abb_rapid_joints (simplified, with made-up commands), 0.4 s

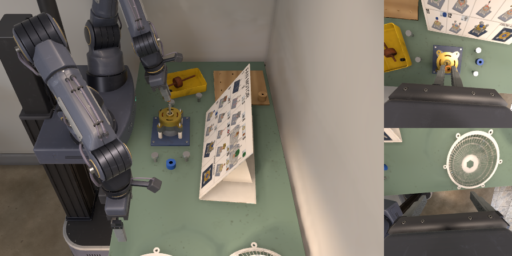R joints 21 1 -37 101 -11 62 -53, 231 -542 256, 0 0 -100, 0 -100 0, 110. L joints -58 29 -7 124 -35 38 78, 309 -21 194, 26 0 -97, -1 -100 0, 15. Torso joints 580. Base. Camera 402 -1026 1086, 0 69 -73, 100 0 0
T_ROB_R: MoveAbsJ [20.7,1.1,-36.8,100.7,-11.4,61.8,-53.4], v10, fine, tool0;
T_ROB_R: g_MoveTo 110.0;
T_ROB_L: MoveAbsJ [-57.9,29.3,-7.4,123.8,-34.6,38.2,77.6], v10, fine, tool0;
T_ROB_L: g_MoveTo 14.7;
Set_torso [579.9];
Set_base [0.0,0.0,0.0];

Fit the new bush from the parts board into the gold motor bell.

T_ROB_R: MoveAbsJ [20.7,1.2,-36.8,100.7,-11.3,61.8,-53.5], v10, fine, tool0;
T_ROB_L: MoveAbsJ [-57.8,30.2,-7.8,124.2,-35.2,36.7,78.2], v20, fine, tool0;
T_ROB_L: g_MoveTo 0.0;
Set_base [0.0,0.1,0.0];
